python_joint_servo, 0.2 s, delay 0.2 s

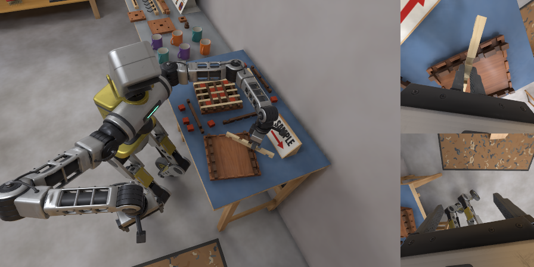R joints 2 115 14 121 -60 90 -117, 314 -345 191, 0 0 -100, -50 -86 0, 110. L joints 94 35 -89 79 -84 91 43, 525 176 89, 0 -8 -100, -1 -100 8, 13. Torso joints 345. Base. Camera 548 -437 983, -25 50 -83, 87 49 3
right.servo_j([0.037, 2.015, 0.239, 2.107, -1.047, 1.568, -2.034])
right.gripper.move(0.110)
left.servo_j([1.641, 0.614, -1.557, 1.375, -1.461, 1.581, 0.750])
left.gripper.move(0.013)
torso.move(0.345)
base.move(0.000, 0.000, 0.000)

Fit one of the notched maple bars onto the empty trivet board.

right.servo_j([0.037, 2.014, 0.239, 2.107, -1.047, 1.568, -2.034])
left.servo_j([1.630, 0.610, -1.549, 1.497, -1.475, 1.513, 1.165])
left.gripper.move(0.000)
